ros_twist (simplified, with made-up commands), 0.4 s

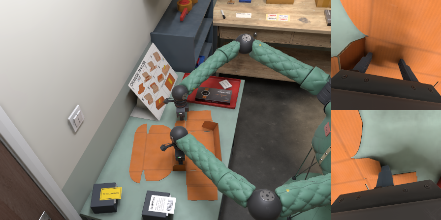R 890 -232 20, 0 4 -100, -1 -100 -4, 0. L 893 47 15, 1 0 -100, -1 -100 0, 75. Base. Camera 816 922 1320, 10 -69 -72, -99 -4 -10

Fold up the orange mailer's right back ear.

right_twist: {linear: {x: 0.001, y: 0.067, z: 0.081}, angular: {x: 0.53, y: -0.01, z: 0.00}}
right_gripper: {position: 0.000}
left_twist: {linear: {x: 0.000, y: -0.002, z: 0.000}, angular: {x: 0.00, y: 0.00, z: 0.00}}
left_gripper: {position: 0.075}
cmd_vel: {linear: {x: 0.000, y: 0.000}, angular: {z: 0.003}}
